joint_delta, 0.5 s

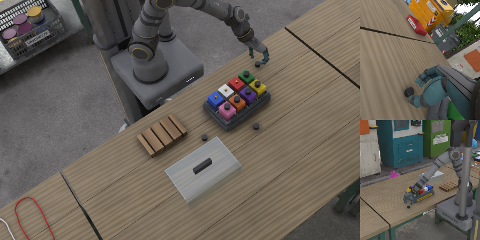R joints -43 16 23 120 -66 34 97, 303 360 43, 0 0 -100, 94 34 0, 32, tips 12 17 105, 20 61 105, 5 62 105. Torso joints 521. Base. Camera 1025 -375 1285, -47 23 -85, 57 81 -10

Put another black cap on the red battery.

R488521487505457491546501t500500500i500500500m500499500 B500500500
